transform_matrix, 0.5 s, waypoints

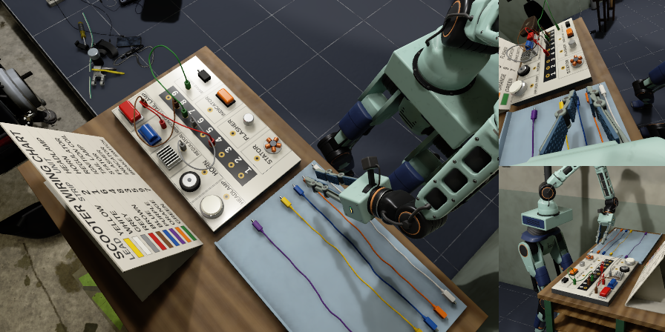R 404 54 85, 18 -72 -67, -98 -16 -9, 24. Base. Camera 729 269 945, -21 -35 -91, -87 50 1
matrix: 0.042 -0.982 0.185 0.404 -0.671 -0.165 -0.723 0.054 0.740 -0.094 -0.666 0.085; gripper: 0.024
base: 0.000 0.000 0.000

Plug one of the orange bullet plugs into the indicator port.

matrix: 0.121 -0.980 0.159 0.394 -0.633 -0.199 -0.748 0.068 0.765 -0.010 -0.644 0.057
base: -0.001 -0.001 0.000
